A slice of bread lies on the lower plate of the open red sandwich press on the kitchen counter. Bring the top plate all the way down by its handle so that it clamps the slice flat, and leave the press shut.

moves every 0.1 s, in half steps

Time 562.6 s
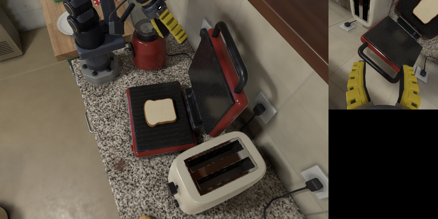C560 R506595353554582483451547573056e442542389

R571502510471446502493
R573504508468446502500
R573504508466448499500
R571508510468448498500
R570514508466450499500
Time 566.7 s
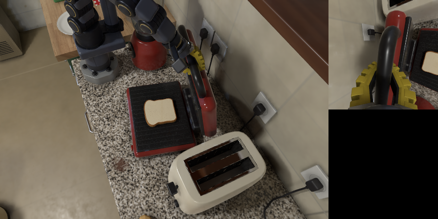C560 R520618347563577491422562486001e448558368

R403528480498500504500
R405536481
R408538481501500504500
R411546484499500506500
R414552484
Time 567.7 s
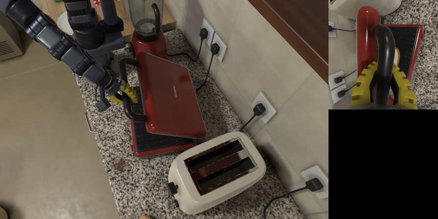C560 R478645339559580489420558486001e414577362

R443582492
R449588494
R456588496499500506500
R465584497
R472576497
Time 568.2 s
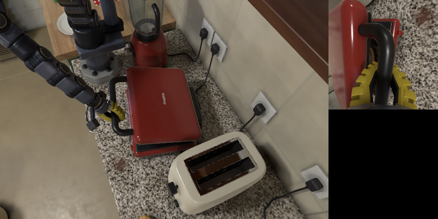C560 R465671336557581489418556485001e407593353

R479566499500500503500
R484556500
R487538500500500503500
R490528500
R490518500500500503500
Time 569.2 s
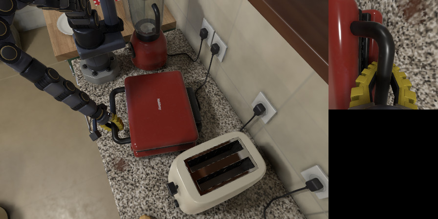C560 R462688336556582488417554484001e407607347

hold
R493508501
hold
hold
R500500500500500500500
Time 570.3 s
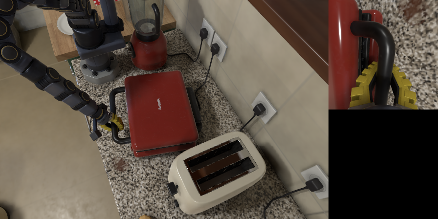C560 R462687336556582488417554484000e407606347

hold
R500498500
R494490502
R487478506501500502534
R477462506
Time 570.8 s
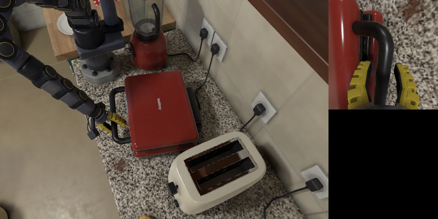C560 R461685336556582488417554484041e405604349

R469444506502500499527
R465428507
R463420509500500500523
R468414505
R474414503
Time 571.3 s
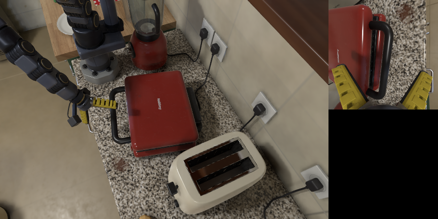C560 R452665339555582488417554484088e396589363

R481420502
R488428502
R494446499
R498464501502500499500e502476516
R498482501
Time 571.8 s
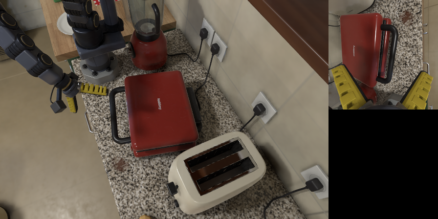C560 R449648339556582488417554484088e394579374

hold
R500500500
hold
hold
hold
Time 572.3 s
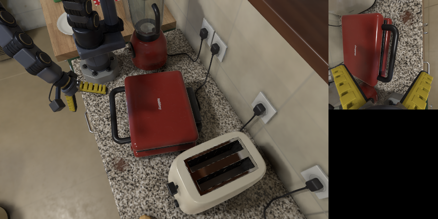C560 R448648339556582488417554485088e394579374

hold
hold
hold
hold
hold
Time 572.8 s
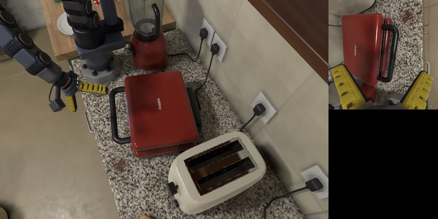C560 R448648339556582488417554485088e394579374

done
